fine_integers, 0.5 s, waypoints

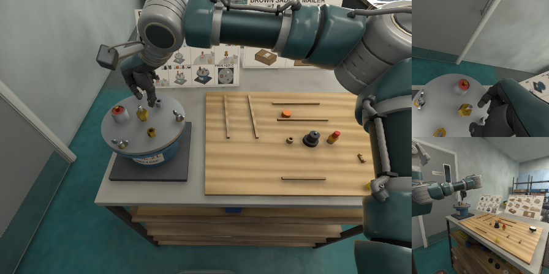R 499 152 225, -3 0 -100, 62 79 -2, 17, tips 15 25 124, 15 70 125, 7 43 74, -10 40 66, -21 39 59. Base. Head 0 52. Camera 129 -2 540, 62 0 -79, 0 -100 0
49943,15200,22495,-10189,-29402,155,1721,1484,2451,12423,1491,7018,12539,664,4327,7396,-992,3993,6586,-2132,3904,5928,0,0,0,2,9013

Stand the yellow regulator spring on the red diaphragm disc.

48631,-4471,18069,-16961,-26144,96,1715,1499,2449,12425,1480,6980,12526,659,4328,7407,-1026,4010,6530,-2106,3903,5928,4,4,6,5,9013
